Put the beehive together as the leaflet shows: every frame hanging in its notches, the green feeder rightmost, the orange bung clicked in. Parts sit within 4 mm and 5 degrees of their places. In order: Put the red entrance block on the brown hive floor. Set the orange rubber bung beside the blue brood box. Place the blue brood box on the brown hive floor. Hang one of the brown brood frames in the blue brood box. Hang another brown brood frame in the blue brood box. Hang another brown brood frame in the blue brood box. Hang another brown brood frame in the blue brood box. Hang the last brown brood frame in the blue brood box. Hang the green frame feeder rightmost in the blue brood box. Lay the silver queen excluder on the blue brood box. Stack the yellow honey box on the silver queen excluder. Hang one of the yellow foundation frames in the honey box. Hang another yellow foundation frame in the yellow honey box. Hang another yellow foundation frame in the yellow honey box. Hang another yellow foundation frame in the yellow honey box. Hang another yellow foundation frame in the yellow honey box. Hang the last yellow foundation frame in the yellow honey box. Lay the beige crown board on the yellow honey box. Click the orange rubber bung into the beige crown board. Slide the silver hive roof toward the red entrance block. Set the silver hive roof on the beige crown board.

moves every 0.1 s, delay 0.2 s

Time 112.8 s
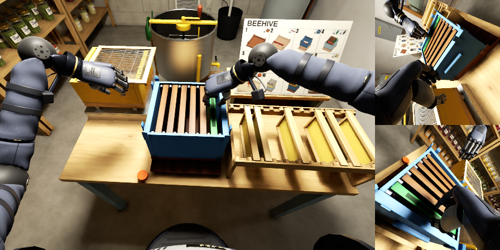C554 R524614360501599515400501503014t514526624i515566625m507544563r490543556l478542551e608560304 L438605364501591541400499504036t515479625i521428626m504427626r488427622l473425609e397598283

Rm499500506r500500505l500499503
Rm499500505r500499503l501498504
Rm500499504r500500502l501499503
Rm500500502r500500502l501499503
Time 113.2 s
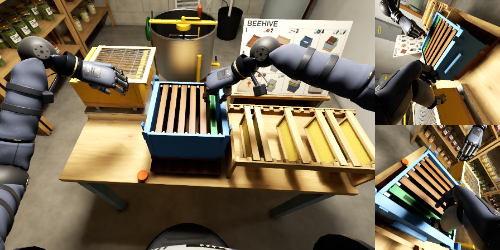C554 R524611360501599515400501503015t514526624i515567625m506544569r490541562l478540556e609559304 L439605364501591541400499504036t515479625i521428626m504427626r488427622l473425609e397598283

Rm500500502r500500502 Lt500503501i500495501m500504498r500501500
Rr500500502l500500501 Lt500513502i498484502m501517487r500513493l501506499
Lt500525500i496477500m502527469r502530475l504522490
Lt500528498i494473497m502524460r502531455l507536469
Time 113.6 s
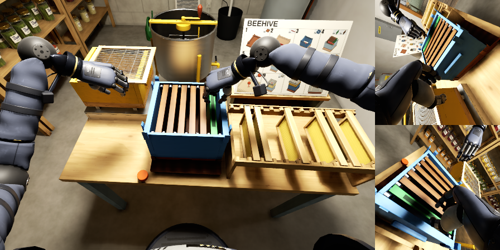C554 R524611360501599515400501503014t514526624i515567625m506543573r490541564l479539559e609559304 L439605364501591541400499504037t515479625i521427626m504428625r488427622l473425609e397598283

Lt500521497i496481496m502512466r503518454l504527458
Lr501505473l502511464
Lm500501493l500501480
Lm500500495r500500498
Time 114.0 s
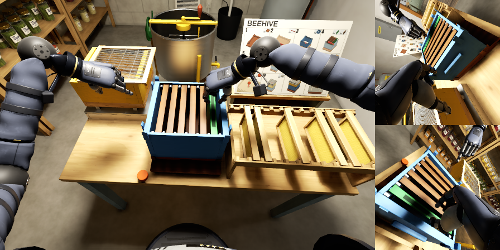C554 R524611360501599515400501503014t514526624i515567625m506543574r490541565l479539559e609559304 L438605364501591541400499504066t515508624i516397625m506457584r490461578l479461581e397598283

R500499500 Lr500499497l501500496
R500495500 Lr500499497
R500490500
R500488499
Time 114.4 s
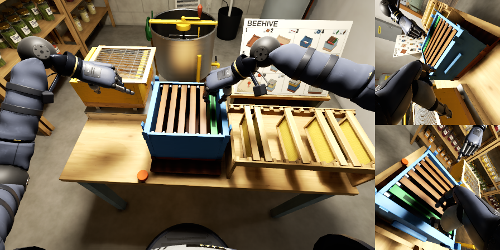C554 R524611360501599515400501503014t514526624i515567625m506543574r490541565l479539559e609559304 L438605364501591541400499504071t515512623i515394624m506457575r490461568l479461561e397598283

R500488499
R500488500
R500489500
R500494500
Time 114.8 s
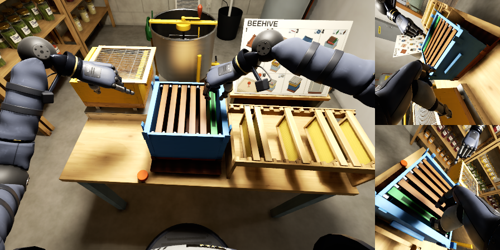C554 R524606360501599515400501503014t514526624i515567625m506543574r490541565l479539559e609557304 L439605364501591541400499504071t515512623i515394624m506457574r490460567l479461559e397598283

R500498500
hold
hold
B500500503
B500500512
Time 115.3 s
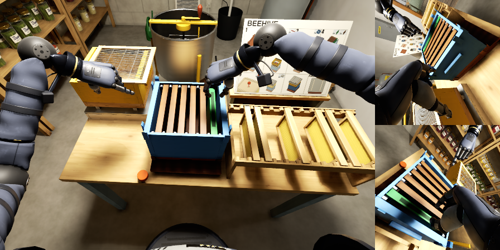C554 R524603360501599515400501503014t514526624i515567625m506543574r490541565l479539559e609556305 L439605364501591541400499504071t515512623i515394624m506457574r490460567l479461559e397598283

B500500525
R498500500 L498500499 B500500538
B500500549
B500500559
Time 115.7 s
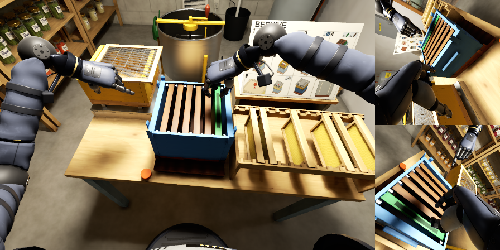C554 R524603360501599515400501503014t514526624i515567625m506543574r490541565l479539559e609556303 L438605364501591541400499504071t515512623i515394624m506457574r490460567l479461559e397598285

B500500566
R499500499 L499500499 B500500571
B500500574
B499500576
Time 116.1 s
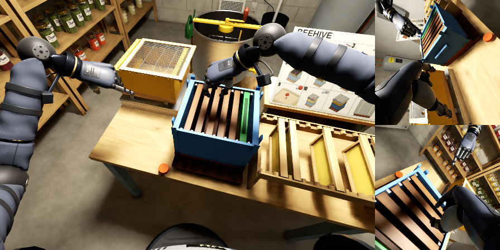C554 R524603360501599515400501503014t514526624i515567625m506543574r490541565l479539559e611556302 L438605364501591541400499504071t515512623i515394624m506457574r490460567l479461559e398598286

B499500574
R500499500 B500500569
B500500563
R501500500 B500500555
